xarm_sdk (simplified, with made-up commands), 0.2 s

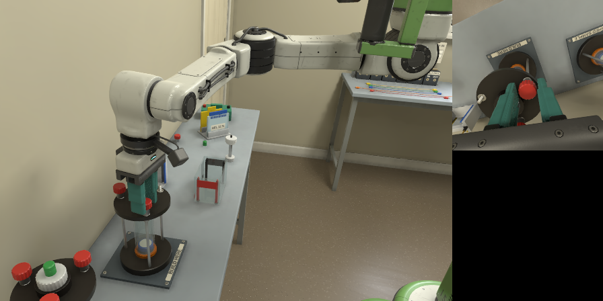R 827 426 204, 1 0 -100, 9 100 0, 32. Base. Camera 546 929 619, 20 -86 -46, -97 -25 5
arm.set_servo_cartesian([826.5, 426.1, 203.5, 180.0, 0.6, 174.6])
arm.set_gripper_position(286)
base.move(0.0, 0.0, 0.0)

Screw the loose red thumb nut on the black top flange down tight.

arm.set_servo_cartesian([826.6, 426.3, 203.5, 180.1, 0.6, 203.3])
